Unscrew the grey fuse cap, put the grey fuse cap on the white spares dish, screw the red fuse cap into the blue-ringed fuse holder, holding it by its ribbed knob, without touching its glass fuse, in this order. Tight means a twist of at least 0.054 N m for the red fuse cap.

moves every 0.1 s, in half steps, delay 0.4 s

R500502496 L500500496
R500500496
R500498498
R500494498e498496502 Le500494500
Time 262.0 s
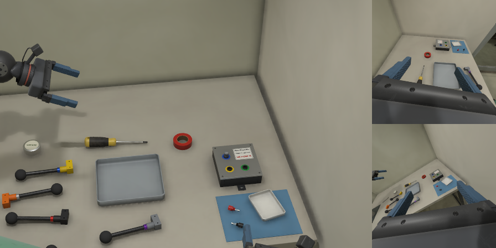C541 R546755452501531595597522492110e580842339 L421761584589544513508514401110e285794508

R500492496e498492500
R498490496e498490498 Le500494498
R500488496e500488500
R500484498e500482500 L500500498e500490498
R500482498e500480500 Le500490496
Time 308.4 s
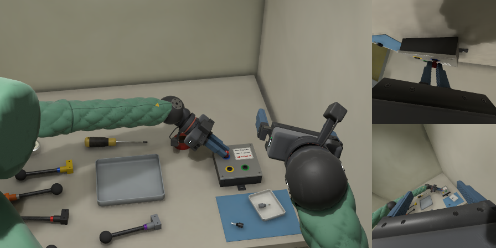C541 R546675451501531595597522492110e581762339 L530821583579553469536500593013e387750534

hold
L498500500502500504500
L498502500505500511500
L500502498508500519500
L500500496509500527500
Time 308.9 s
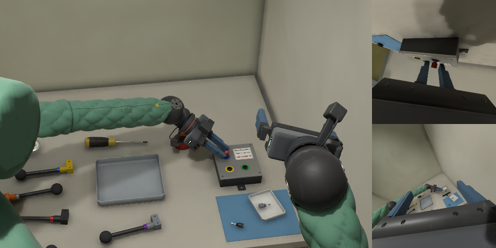C541 R546675451501531595597522492110e581762339 L530821582579553469536500593024e387750534

L500498498513502533500
L498500498516502540500
L500500498516500542500
L498500498516500542500
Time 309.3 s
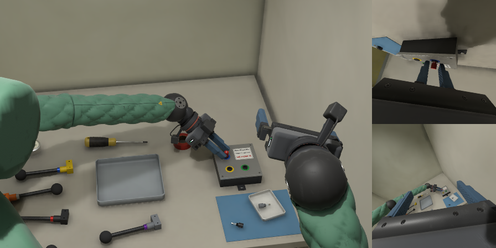C541 R546675451501531595597522492110e581762339 L530822582571565472536501593024e389743537

L498498498516500542500
L498498500516500542500
L500500498516498542500
L498502500514494542500
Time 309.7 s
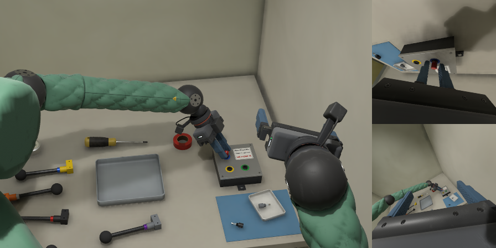C541 R546675451501531595597522492110e581762339 L530822582548586481536500593024e398728543

L498502500512486537500
L498500498509476533500
L496502498506466525500
L498504496503462514500
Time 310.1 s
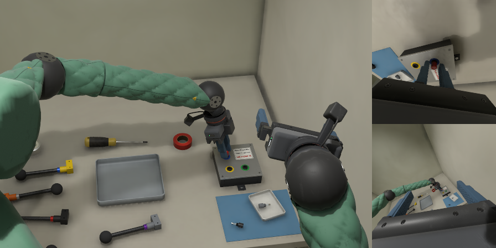C541 R546675451501531595597522492110e581762339 L530822583520598493534500594024e411718543

L498502498501468508500
R496500500 L498502498500476504500
L498502498500486500500
hold
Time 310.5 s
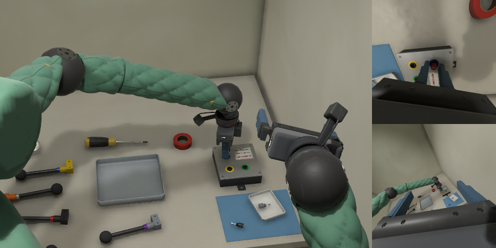C541 R546675451501531595597522492110e581762339 L530822583502600499510501599024e422715541

L498500498
hold
R498502498
hold
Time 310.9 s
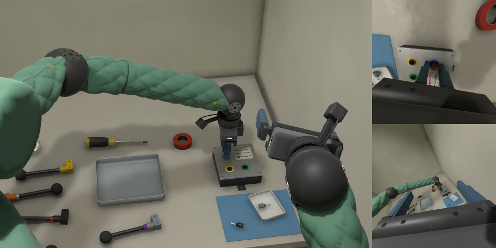C541 R546675451501531595597522492110e581762339 L530823583500600500499500600024e422715541

hold
L496500500
hold
hold
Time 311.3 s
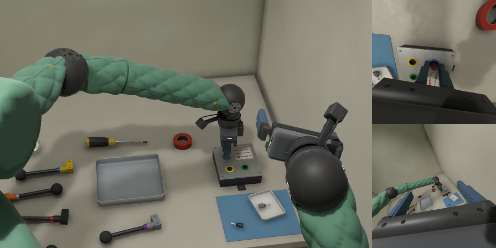C541 R546675451501531595597522492110e580762339 L530823583500600499499501600024e422715541

L500500498500500500494
hold
L500498498502500500500
L500498498502500500490
hold
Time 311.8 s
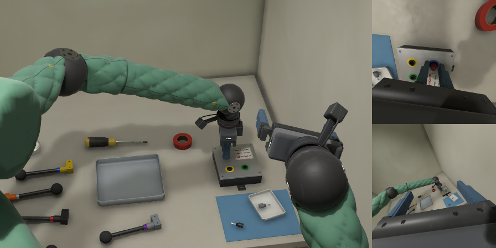C541 R546675451501531595597522492110e580762339 L529823583500600499499501600024e422715541

hold
hold
L498500498500508500500
L498500498500546500500
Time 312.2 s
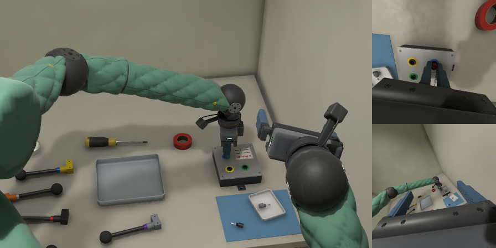C541 R546675451501531595597522492110e580762339 L530822583500600500499500600013e423715541

L498500498500586500500
L498500498500602500500
L498500498500606500500
L498500498500606500500
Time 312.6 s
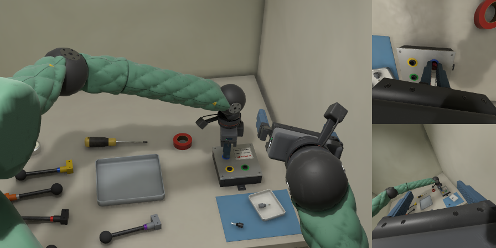C541 R546675451501531595597522492110e580762339 L530822583500600501515499599013e423715541

L498500498500608502500
L498500498500608502500
L500500498500604500500
L498500498500608500500e514502497
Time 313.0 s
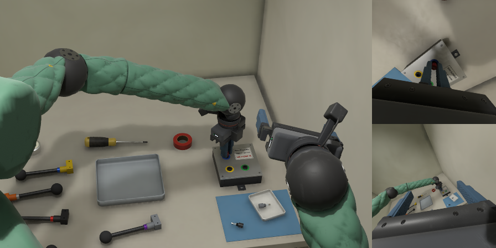C541 R546675451501531595597522492110e580762339 L530822583500600501580499560013e422715541

L498500498500608500500
L498500498500606500500
L498500498500604500500
L498500498500606500500
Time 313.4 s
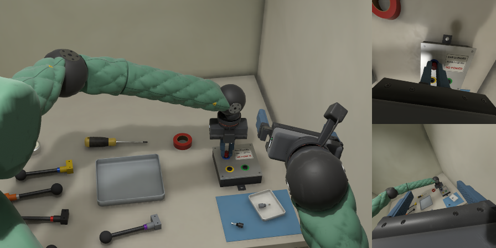C541 R546675451501531595597522492110e581762339 L530822583500600501598500481013e423715541

L498500498500606502500
L498500498500608502500
L500500498500606500500
L500500498500606500500
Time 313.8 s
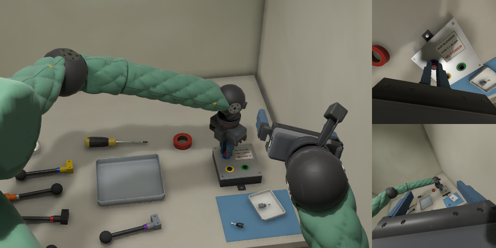C541 R546675451501531595597522492110e581762339 L530823583500600500554500416013e422715541

L498500498500604500500
L498500498500604500500e511500495
L498500498500606500500
L500500498500606500500
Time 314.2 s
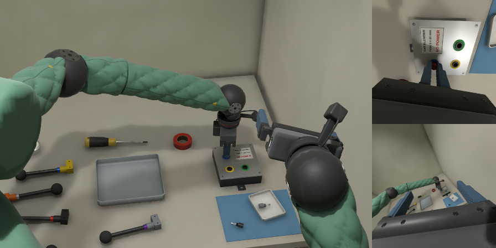C541 R546675451501531595597522492110e581762339 L530823583500600500474500403013e422716541

L500500498500606500500
L498500498500606500500
L498500498500606500500
L498500498500608500500
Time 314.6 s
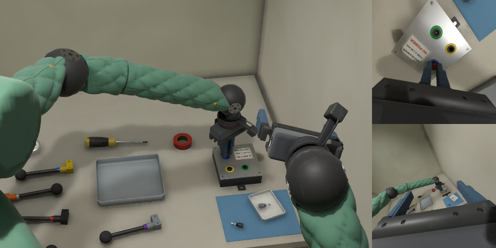C541 R546675451501531595597522492110e580762339 L530823583500600500412500452013e423715541

L498500498500606500500
L498500498500606500500
L498500498500598500510
L500500498500562500507
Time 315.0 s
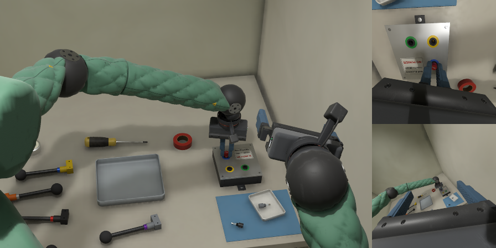C541 R546675451501531595597522492110e580762339 L530823583500600501405500531013e422716541

hold
hold
L496500500500492500500
L496500500500454500500e512500497
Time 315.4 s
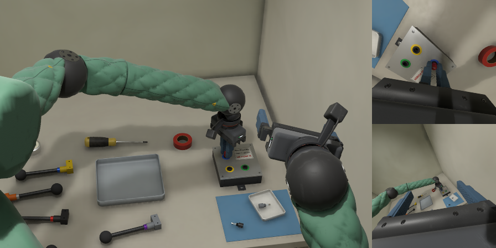C541 R546675451501531595597522492110e580762339 L530823583500600500446500584023e422716541

L498500500500412500500
L500500500500394500500
L498500498500392500500
L496500498500392500500
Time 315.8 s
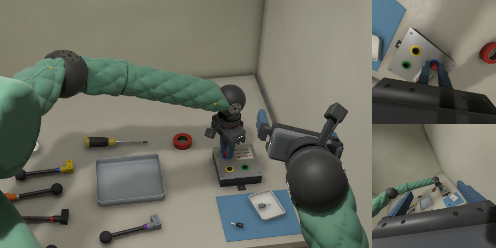C541 R546675451501531595597522492110e580762339 L530823582500600500434500575020e422715541

L496500500500390498500
L498500500500390498500
L498500500500394500500e513500495
L498500498500390500500
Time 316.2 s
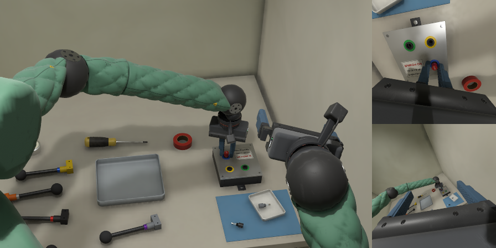C541 R546675451501531595597522492110e581762339 L530823582499600500401499514020e423716541

L500500498500392500500
L498500498500392500500
L498500500500390500500
L496500500502390500500
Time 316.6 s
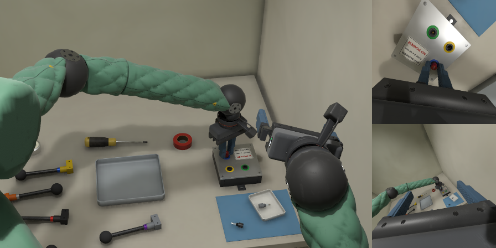C541 R546675451501531595597522492110e581762339 L530823583500600500431500427020e423715541

L498500498502392500500
L498500500500390498500
L498500500500392498500e510500497
L498500498500392500500
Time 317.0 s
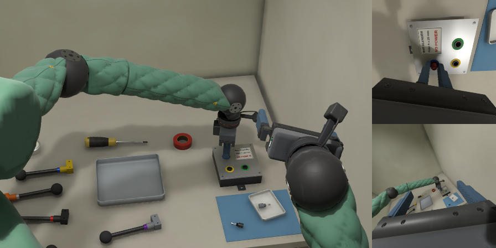C541 R546675451501531595597522492110e581762339 L530823583499600500497500400020e423716541

L500498498500392500500
L498502498500392500500
L498500500500390500500
L496500498500392500500
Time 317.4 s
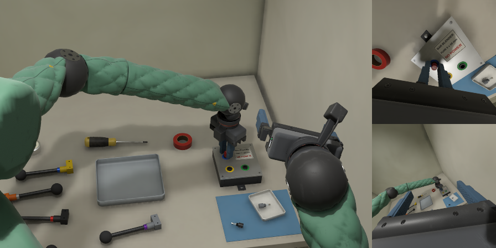C541 R546675451501531595597522492110e581762339 L530823583500600500579500439020e423715541

L496500498500398500500
L498500500500438500500
L500500500500478500500
hold
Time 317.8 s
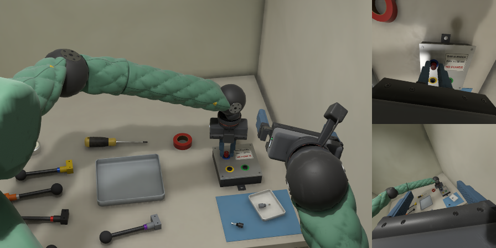C541 R546675451501531595597522492110e581762339 L530823583500600500598500518020e423715541

L498500498500500500488
hold
hold
hold
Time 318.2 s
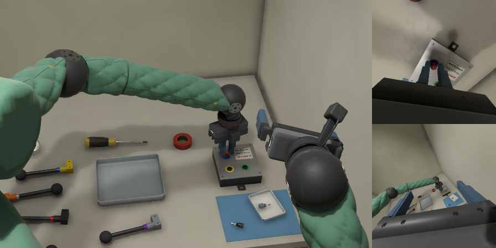C541 R546675451501531595597522492110e581762339 L530823583500600500589500545020e423716541

L498500500
hold
L498500500502500500504
hold
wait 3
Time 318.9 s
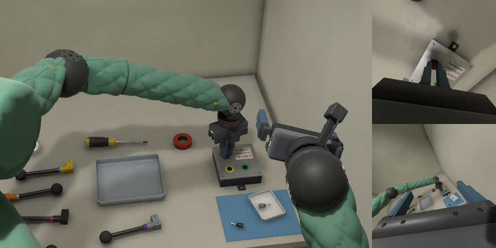C541 R546675451501531595597522492110e581762339 L530823582500600500589500545013e423715541

L498500500500548500500
L498500500500594500500
L498500500500610500500
L498500500500610500500e513500495
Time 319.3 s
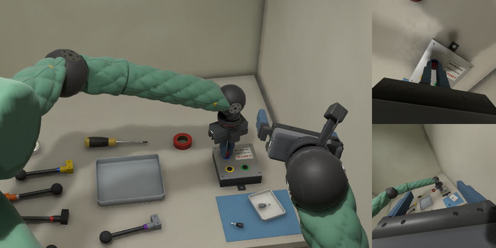C541 R546675451501531595597522492110e581762339 L530823582500600500589500545013e423715541

L500500500500608500500
L500500500502608500500
L500500500502606498500
L500500500500608500500
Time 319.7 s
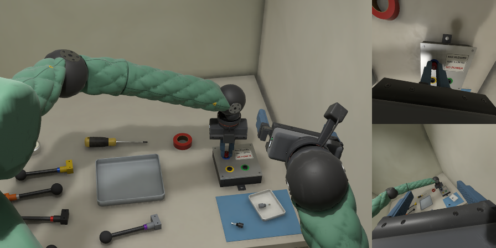C541 R546675451501531595597522492110e581762339 L530823582500600500599500490013e422716541

L500500500500610500500
L500500500500610498500
L500500500500608498500
R496500500 L500500498500608500500
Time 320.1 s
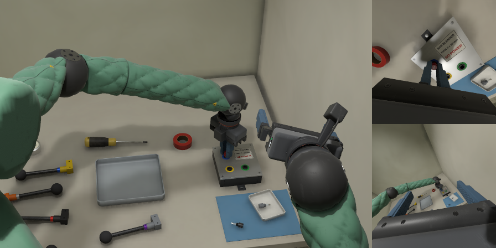C541 R546675451501531595597522492110e580762339 L530823583500600500551500414013e423715541

L500500498500608500500
L500500498500608498500e510500497
R498500498 L500500498500610498500
L500500498500610500500
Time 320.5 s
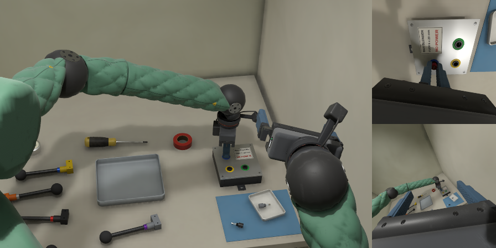C541 R546675451501531595597522492110e580762339 L530823583500600500469500405013e423716541

L500500498500610500500
L500500498500610500500
L498500498500610500500
L498500498500610500500
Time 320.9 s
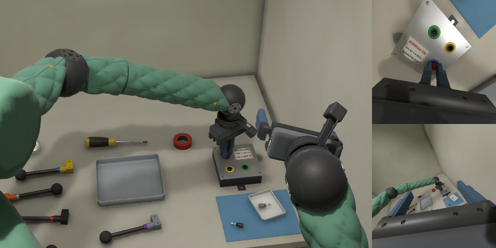C541 R546675451501531595597522492110e581762339 L530823583500600500409500458013e423715541

L498500498500608500500
L498500498500604500510
L498500498500564500507
hold
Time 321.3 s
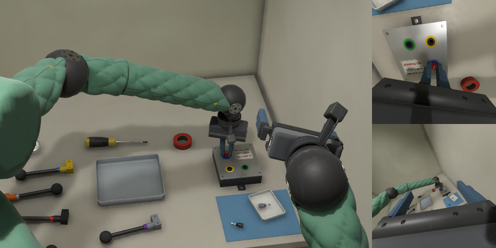C541 R546675452501531595597522492110e581762339 L530823583500600500408500539013e423716541

L498500498500502500500
L498500498500492500500
L498500500500454500500
L498500500500412500500e515502495
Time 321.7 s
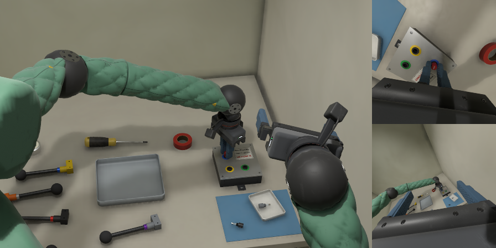C541 R546675451501531595597522492110e581762339 L530823583500600501446500584020e422716541

L498500498500394500500
L498500498500392498500
L498502500500390498500
L498500500500390500500
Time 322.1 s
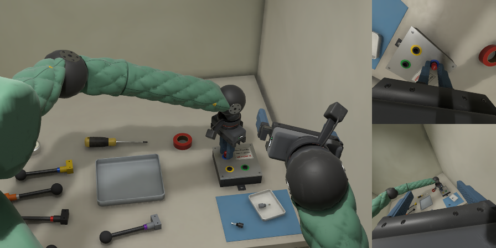C541 R546675451501531595597522492110e581762339 L530823583500600500434500575020e422716541

L498500498500390500500
L498500498500390500500e511500495
L498500500500390500500
L498498500500390498500
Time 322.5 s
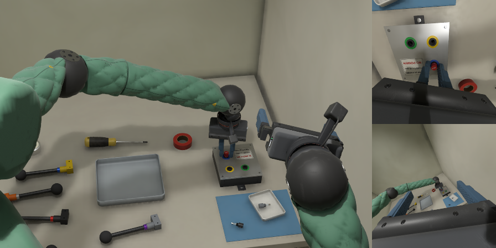C541 R546675451501531595597522492110e581762339 L530823583500600500400500493020e423716541

L496502498500390498500
L498500500500392500500
L500500498500390500500
L498500498500390500500
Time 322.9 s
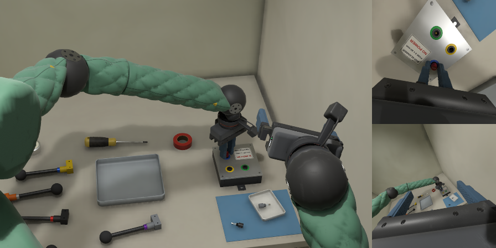C541 R546675451501531595597522492110e581762339 L530823583500600500439500421020e423715541

L496500500500390500500
L498500500502390500500e513498495
L498500498502388500500
L500498498500392500500
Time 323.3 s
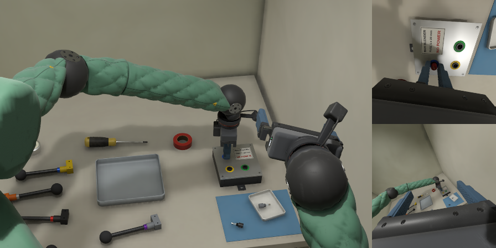C541 R546675451501531595597522492110e581762339 L530823582500600500518500402020e423716541

L498500500500392500500
L498500500500390498500
L496500498500390498500
L496500498500398500500
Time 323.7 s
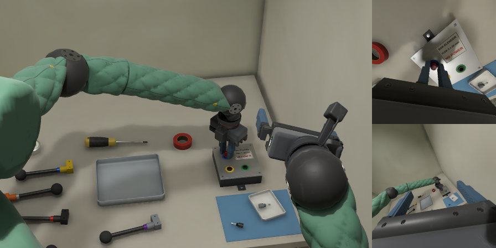C541 R546675451501531595597522492110e581762339 L530823583500600500580501440020e423715541

L500500498500440500500
L500500500500478500500
L498500500
L498500498500500500488
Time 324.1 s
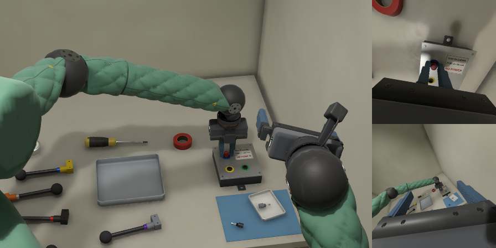C541 R546675451501531595597522492110e581762339 L530823583500600500596500528020e422716541

hold
hold
L498500500
hold
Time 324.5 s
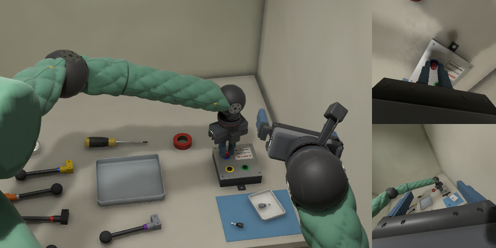C541 R546675451501531595597522492110e581762339 L530823583500600500589500545020e423716541

hold
L498500500500548500504
L498500500500594500500e511500495
L498500500500608500500
L498500500500606500500
L500500500500608500500
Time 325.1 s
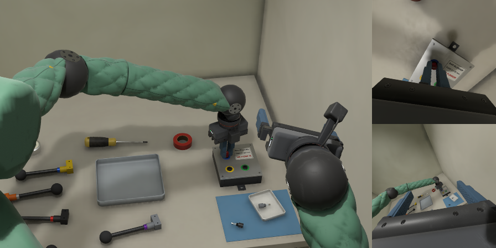C541 R546675451501531595597522492110e581762339 L530823582500600500591500540013e423716541

L500500500502612500500
L500500500502610498500
L500500500500610498500
L500500500500610500500
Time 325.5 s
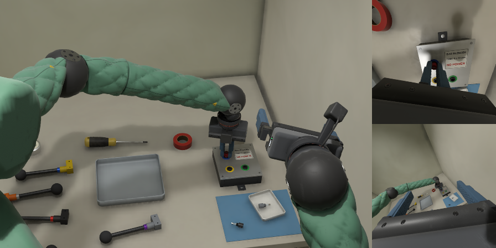C541 R546675451501531595597522492110e580762339 L530823582500600500592500461013e423716541

L500500500500608500500
L500500498500612500500e511500495
L500500498500608498500
L500500498500608500500
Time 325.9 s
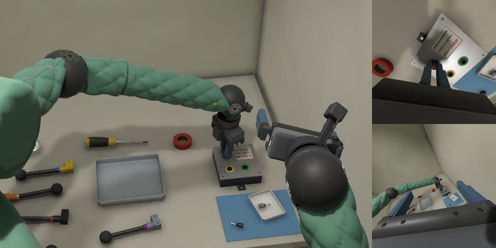C541 R546675451501531595597522492110e580762339 L530823583500600500532500405013e423716541

L500500498500608500500
L500500498500610500500
L500500498500608498500
L500500498500608500500
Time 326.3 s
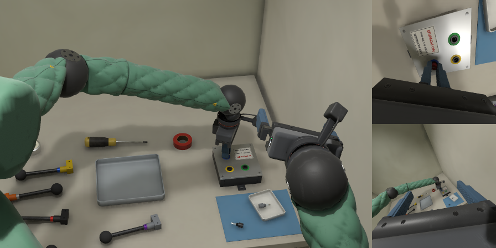C541 R546675452501531595597522492110e581762339 L530823583500600500451500413013e423716541

L500500498500610500500
L500500498500610500500
L498500498498608500500
L498500498498608500500e511500495
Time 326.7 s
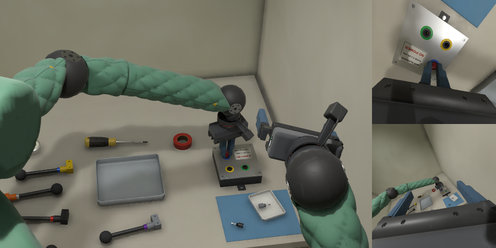C541 R546675451501531595597522492110e581762339 L530823583500600500402500478013e423716541

L498500498500602500510
L498500498500562500507
L498500498500522500500
hold
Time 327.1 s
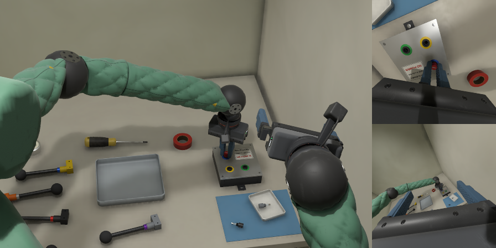C541 R546675452501531595597522492110e580762339 L530823583500600500418500558013e423716541

L498500500500492500500
L498500500500452500500
L498500498500412500500
L498500498500394500500
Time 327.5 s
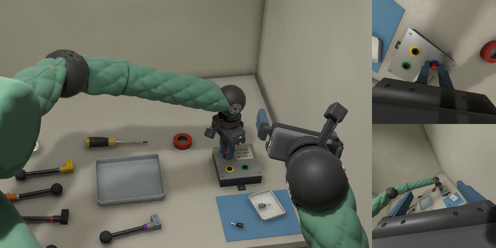C541 R546675451501531595597522492110e580762339 L530823582500600500447500585020e423716541

L498500500500390500500
L498500500500390498500
L498500500500390498500
L496500500500392500500e512500497
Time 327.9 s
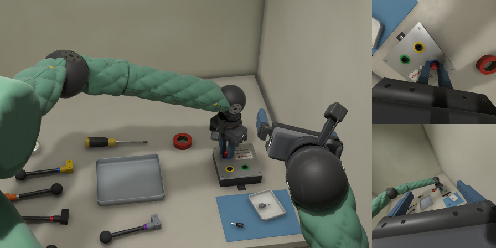C541 R546675451501531595597522492110e580762339 L530823582500600500415500553020e423716540

L498502498500392500500
L500500498500392500500
L498500498500394500500
L496500498500390500500
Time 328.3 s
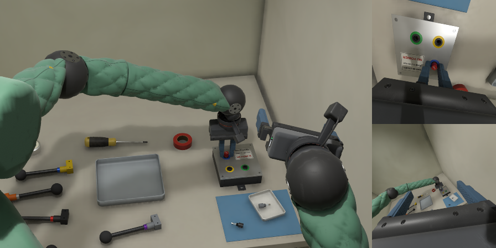C541 R546675451501531595597522492110e581762339 L530823583500600500404500471020e423716541

L496500500500390500500
L498500500502392500500
L498500498502392500500
L498500498500390498500
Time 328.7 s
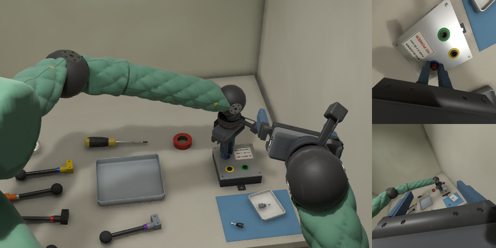C541 R546675451501531595597522492110e581762339 L530823583500600500457500410020e423716541

L498500500500392498500e512500497
L498500500500392500500
L500498498500392500500
L498500498500390500500
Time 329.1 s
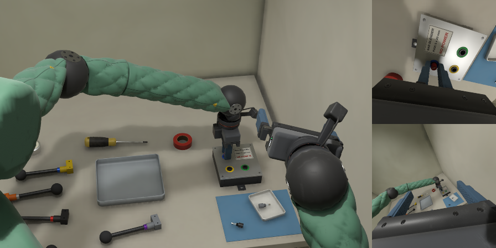C541 R546675451501531595597522492110e581762339 L530823582500600500538500408020e422716541

L498500498500390500500
L496500498500390500500
L498500500500396500500
L498500500500438500500
